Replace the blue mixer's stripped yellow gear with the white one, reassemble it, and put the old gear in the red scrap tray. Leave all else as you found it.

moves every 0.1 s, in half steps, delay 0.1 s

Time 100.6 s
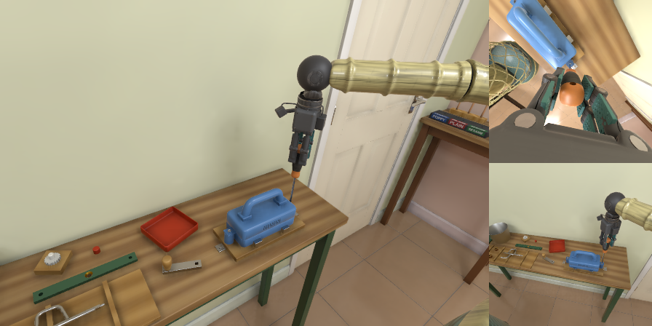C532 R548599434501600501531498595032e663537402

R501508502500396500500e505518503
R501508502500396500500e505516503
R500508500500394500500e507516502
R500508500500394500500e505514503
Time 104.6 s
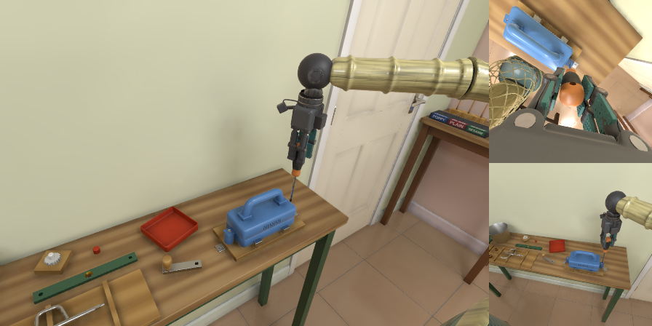C532 R549598434501600500567499574032e663535401

R498498499500604500500e497488497
R499498498500604500500
R499500498500604500500
R499498498500600500500e498486494
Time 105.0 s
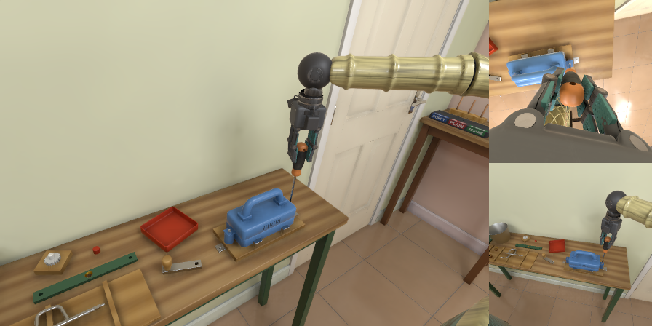C532 R549598434501600499600499504032e663532401

R499496498500586500500
R499498498500568500500
R499498498500540500500
hold
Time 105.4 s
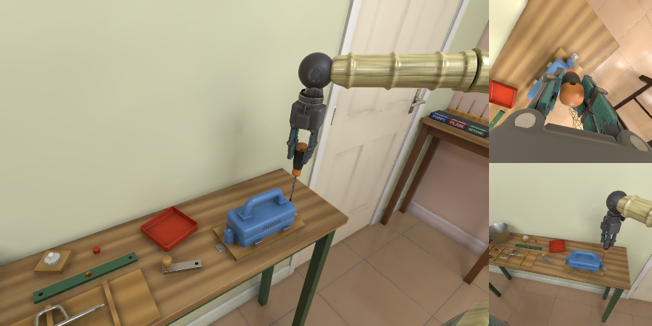C532 R549598434500600499586499448032e663529399

hold
hold
R498504499
R498508499e499510504
R499510498
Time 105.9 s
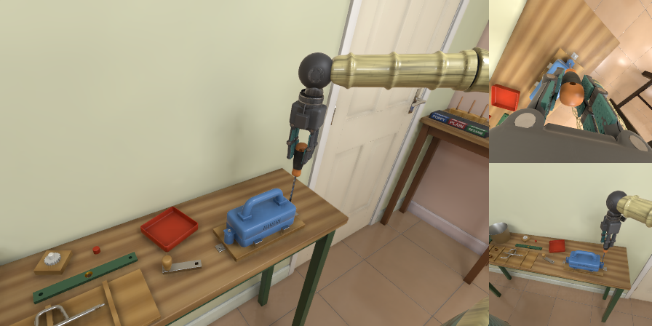C532 R549598434500600499585499447032e662528399

R500510500500496500500
R500508500501474502500
R498508501500446500500
R498508501500422500500e502518508
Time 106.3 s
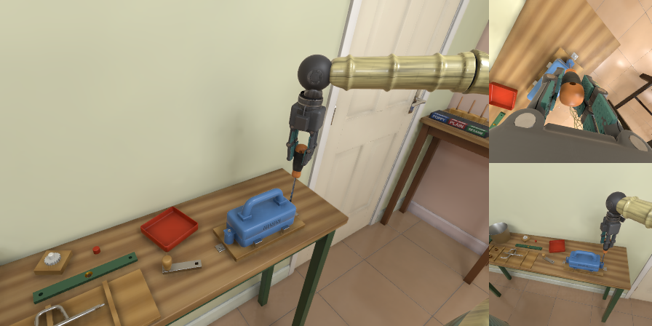C532 R549599434500600499589499454032e662530400

R500508500500404500500e504520507
R502508499501396502500e508524506
R502508499501396502500e506520505
R500508500500396500500e504518505
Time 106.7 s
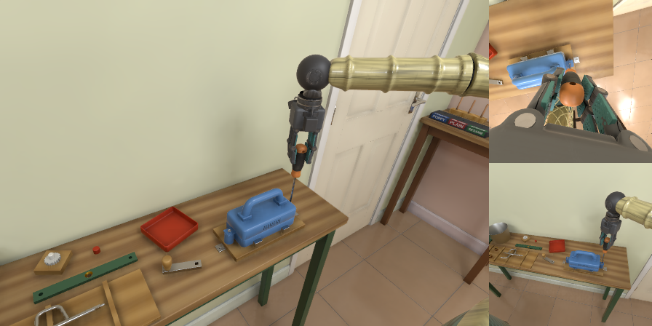C532 R549599434501600499598499518032e663533401

R498508501500394500500e502518506
R500508500500394500500e504518505
R500508500500394500500e506518505
R500508500500394500500e505514503
